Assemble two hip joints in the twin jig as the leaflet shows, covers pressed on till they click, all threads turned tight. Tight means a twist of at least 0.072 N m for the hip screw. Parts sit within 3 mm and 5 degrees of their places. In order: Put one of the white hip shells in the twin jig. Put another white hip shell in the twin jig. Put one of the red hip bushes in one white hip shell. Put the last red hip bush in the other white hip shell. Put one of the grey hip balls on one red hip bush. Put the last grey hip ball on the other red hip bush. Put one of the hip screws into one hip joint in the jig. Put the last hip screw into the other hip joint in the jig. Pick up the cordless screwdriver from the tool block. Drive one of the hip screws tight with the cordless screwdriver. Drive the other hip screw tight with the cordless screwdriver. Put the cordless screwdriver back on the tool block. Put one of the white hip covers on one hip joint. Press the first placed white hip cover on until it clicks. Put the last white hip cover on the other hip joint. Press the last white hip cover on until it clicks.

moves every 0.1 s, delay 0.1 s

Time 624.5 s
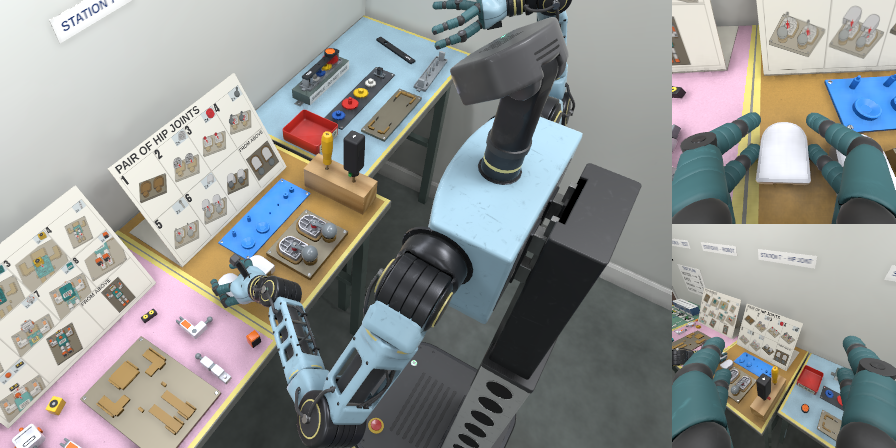C552 R555657514405529508506493600112t519434631i519566631m481566631r481434631e628714507 L438779431437557552564500577041t519528631i519471631m481468631r481532632e500732332

Lt500496497i500510497m500516496r500485496
Lt500491496i500517494m500524493r500476493
Lt500490497i500516495m500525493r500475493
Lr500476493
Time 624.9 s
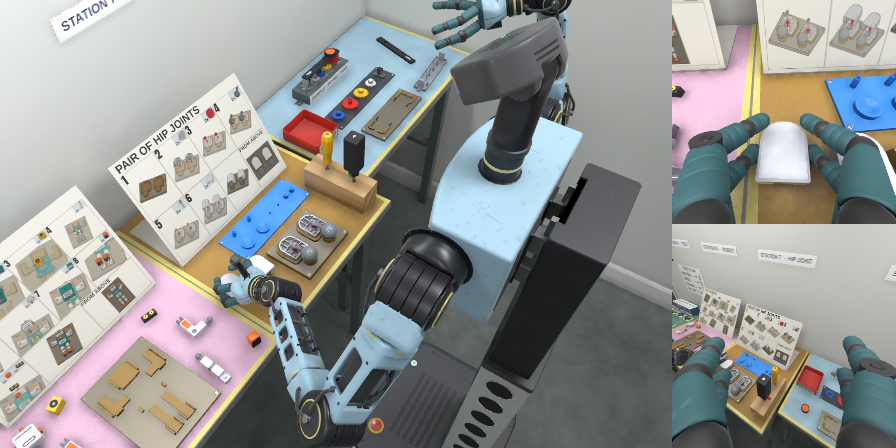C552 R555657514405529508506493600112t519434631i519566631m481566631r481434631e628714507 L438779431437557552564500577023t519521629i519482629m481468631r481531631e500732333

Lt500498500i500504499
hold
Li500499500
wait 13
L500499499
L500491499
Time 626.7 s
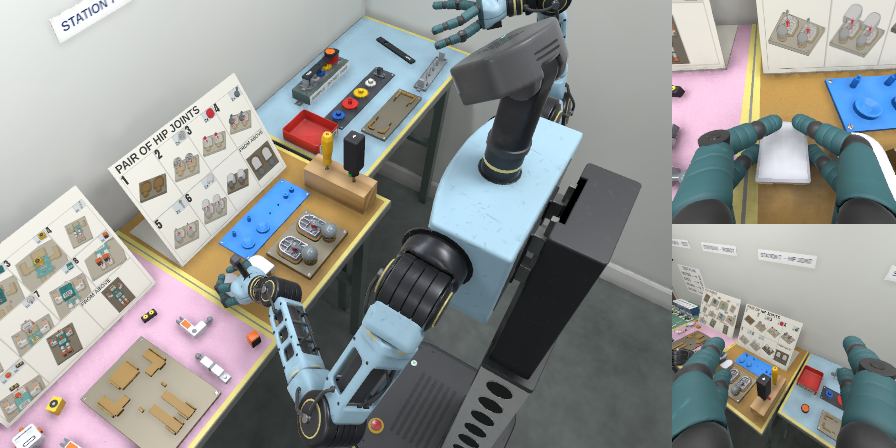C552 R555657514405529508506493600112t519434631i519566631m481566631r481434631e628714507 L438779431437557552564500577008t519515628i519490626m481469631r481531631e500732333

L501482500e492493495
L506469504
L513462510500499500500
L526467523500498500500
